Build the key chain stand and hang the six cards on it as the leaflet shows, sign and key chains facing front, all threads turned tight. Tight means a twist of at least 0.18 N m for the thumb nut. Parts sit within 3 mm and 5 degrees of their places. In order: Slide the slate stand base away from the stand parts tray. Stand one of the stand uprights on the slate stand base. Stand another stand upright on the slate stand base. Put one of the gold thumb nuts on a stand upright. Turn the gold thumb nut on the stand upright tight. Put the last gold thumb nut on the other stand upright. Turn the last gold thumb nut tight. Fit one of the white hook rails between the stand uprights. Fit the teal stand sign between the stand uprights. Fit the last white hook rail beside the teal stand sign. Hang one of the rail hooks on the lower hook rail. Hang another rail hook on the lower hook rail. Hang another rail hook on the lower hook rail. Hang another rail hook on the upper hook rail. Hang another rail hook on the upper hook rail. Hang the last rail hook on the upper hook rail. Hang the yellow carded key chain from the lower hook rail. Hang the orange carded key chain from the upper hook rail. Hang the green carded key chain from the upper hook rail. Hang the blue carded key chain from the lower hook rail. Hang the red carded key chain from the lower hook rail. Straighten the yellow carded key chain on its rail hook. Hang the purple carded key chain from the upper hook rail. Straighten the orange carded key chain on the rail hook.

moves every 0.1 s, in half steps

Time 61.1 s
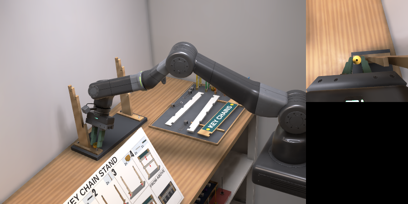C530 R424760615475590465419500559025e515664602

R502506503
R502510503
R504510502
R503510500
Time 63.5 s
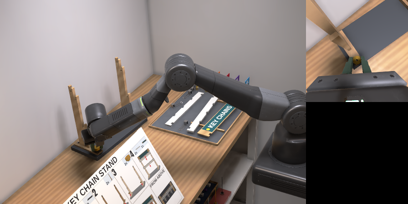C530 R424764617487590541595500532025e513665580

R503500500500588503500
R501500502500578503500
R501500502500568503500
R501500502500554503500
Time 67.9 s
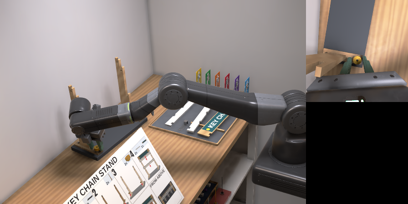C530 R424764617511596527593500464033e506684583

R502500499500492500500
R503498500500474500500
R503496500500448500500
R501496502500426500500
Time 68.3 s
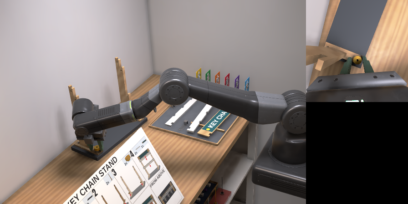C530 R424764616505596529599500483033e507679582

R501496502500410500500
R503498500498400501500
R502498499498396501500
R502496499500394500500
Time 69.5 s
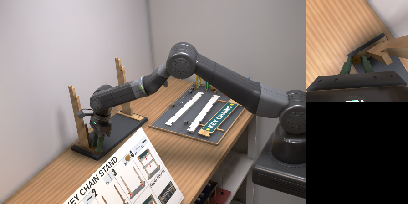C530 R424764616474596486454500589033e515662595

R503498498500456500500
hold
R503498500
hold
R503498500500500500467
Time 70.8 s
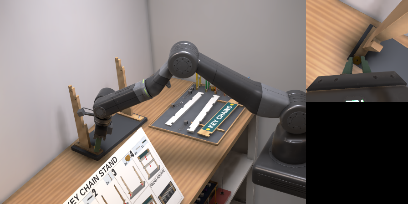C530 R424764616471596502505500600024e516659591

R503498500500606500500
R503498500498606501500
R503498500498606501500
R503498500498606501500
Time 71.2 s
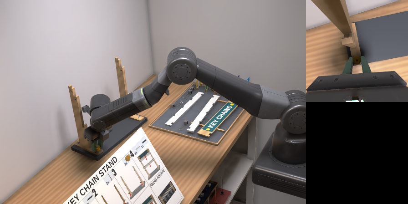C530 R424764616481596522574499568024e514661585

R503498500498606501500
R503498500498606501500
R503498500500602500500
R503498500501596502500
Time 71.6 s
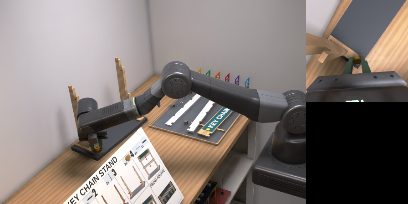C530 R425764617501596529600499498023e509673582

R503498500501576502500
R503498500501554502510
R503498500501530502500
R500498500501512502500
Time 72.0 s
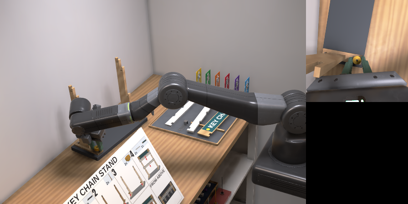C530 R425764616511596527594499465027e506683582

R500498500501492502500
R503500500500472500500
R503498500500448500500
R501496502500426500500
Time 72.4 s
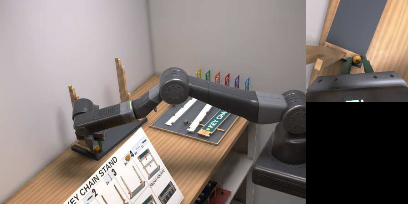C530 R424764616503596529600500491033e507678582

R501496502500408500500
R503496500498400501500
R503498500498396501500
R503498500500394500500
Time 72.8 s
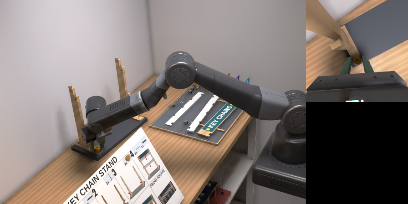C530 R424764616483596523580500560033e513665583

R502498499500394500500
R502496499500394500500
R501496502500394500500
R501498502500394500500
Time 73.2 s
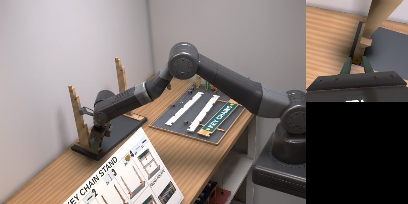C530 R424764616471596504515500599033e516659589

R503498500500394500500
R504498499500394500500
R503496498500408500500
R503498500500430500467
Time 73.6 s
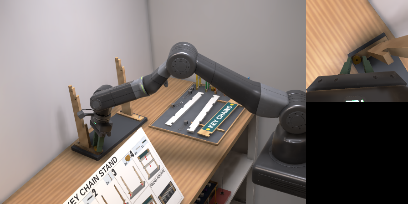C530 R424764616475596485448500585033e515662595

R503498500500458500500
R503498500500482500500
R503498500500510500500
R501498502500536500500
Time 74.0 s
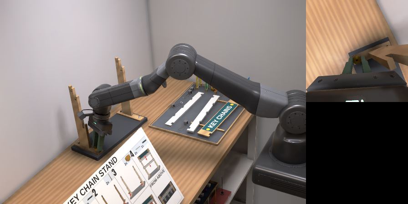C530 R424764616477596483443500582025e515663597

R501498502500566500500
R501498502501590502500
R501498502501602502500
R501498502500606500500
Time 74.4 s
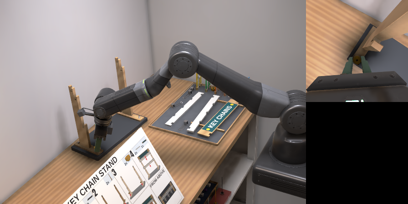C530 R424764616471596502505499600025e516659591

R503498500498606501500
R503498500498606501500
R503498500498606501500
R503498500498606501500
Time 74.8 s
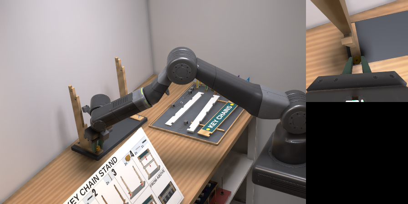C530 R424764616481596522574499567025e514661585

R503498500498606501500
R503498500500606500500
R503498500501602502500
R501498502501594502500
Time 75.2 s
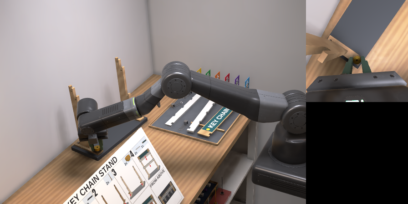C530 R425764616502596529600499498024e509673582

R501498502500576503500
R501498502500554503510
R501498502501530502509
R501498502501512502500
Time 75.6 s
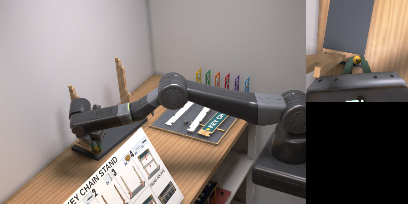C530 R425764616511596527593499464024e506683582

R500498500501492502500
R500498500500472503500
R503498500498448501500
R503496500500424500500
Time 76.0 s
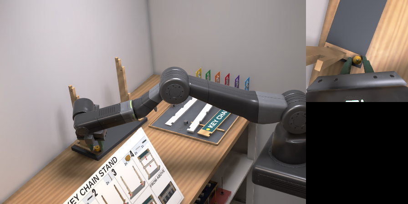C530 R425764616503596529600500490033e507678582

R501498502500408500500
R500498500500400500500
R501498502500396500500
R502496499500394500500
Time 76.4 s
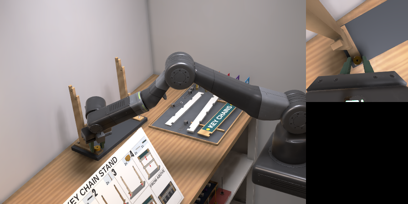C530 R424764616483596524580499560033e512665583

R503496500500394500500
R503498500500394500500
R503498500500394500500
R502496499500394500500
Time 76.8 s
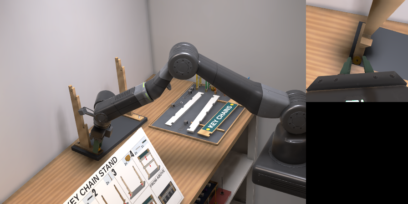C530 R424764616471596505515499599033e516659589

R503496500500394500500
R503500500500394500500
R503498500500410500500
R503498500500430500500
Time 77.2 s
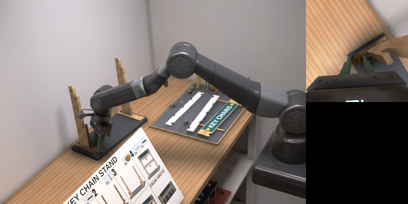C530 R424764616475596485448500586033e515662595

R503498498500458500500
hold
R503496500500496500500
hold
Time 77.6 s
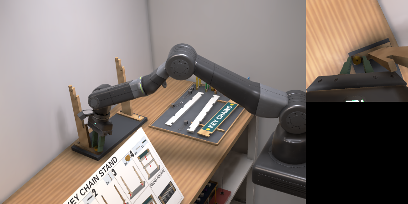C530 R424764616477596482437500578033e515664597

hold
R503498500498500501467
R503498500497502500500
R503498500499518498500
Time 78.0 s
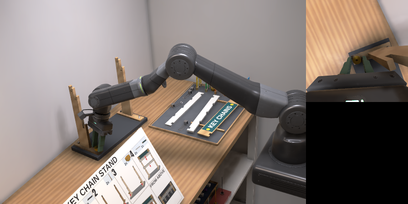C530 R424764616477596481439501579033e515664597

R503498500500542500500
R503496500500572500500
R501496502500594500500
R501496502502604499500
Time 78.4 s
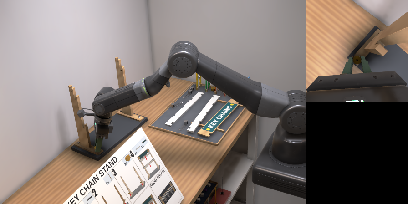C530 R424764616471596496490501599025e516660593

R503496500500606500500
R503496500500606500500
R503496500500606500500
R503496500500606500500
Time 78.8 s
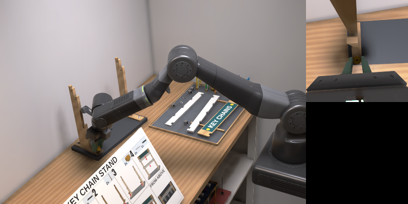C530 R424764616478596518563500578025e515660586

R503496500500606500500
R503496500500606500500
R503496500500606500500
R503496500501600502500
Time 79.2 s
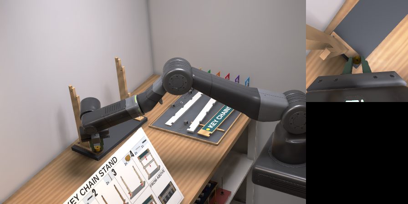C530 R425764616497596528599499512025e510670582

R501496502503592500500
R501496502500570500500
R501496502501548502510
R501496502501526502508
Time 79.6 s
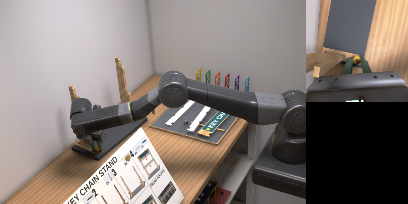C530 R425764616511596527594499466025e506682582

R500496500501508502500
R500496500500484500500
R501498502500464500500
R501498502498440501500
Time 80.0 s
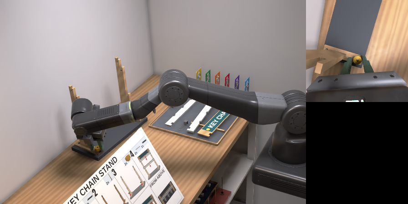C530 R425764616506596529598499481033e507680582

R503496500498418501500
R503496500500404500500
R503498500501398502500
R500498500498396501500
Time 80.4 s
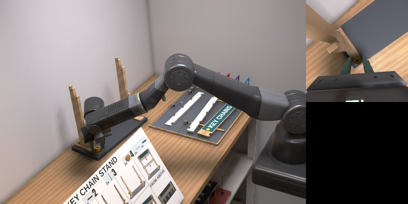C530 R425764616486596525587500550033e512666583

R502498499498394501500
R503498500500394500500
R503496500500396500500
R502496499500396500500
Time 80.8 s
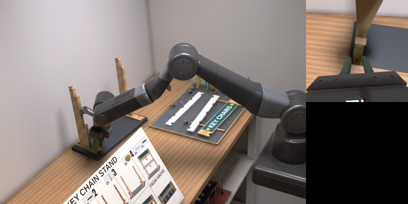C530 R425764616473596510537500593033e516659588

R503498500500394500500
R503498500500392500500
R503498500498396501500
R502498499498416501500
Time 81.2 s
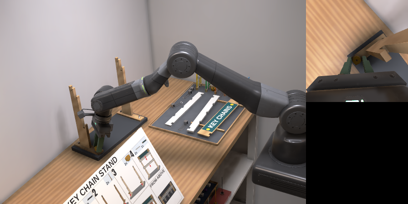C530 R424764616474596486455501589033e516661595

R503498500500438500467
R503498500500466500500
hold
R503498500500518500500
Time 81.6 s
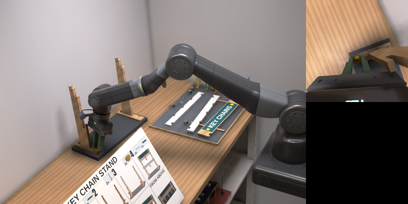C530 R425764616478596481438501578024e515664597

R501498502501544502500
R501498502500574500500
R501498502500594500500
R502498503500604500500
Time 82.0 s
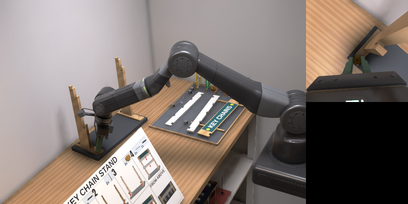C530 R425764616472596494481501598023e516659593

R502498503500606500500
R501498502500606500500
R503498500500606500500
R503498500500606500500
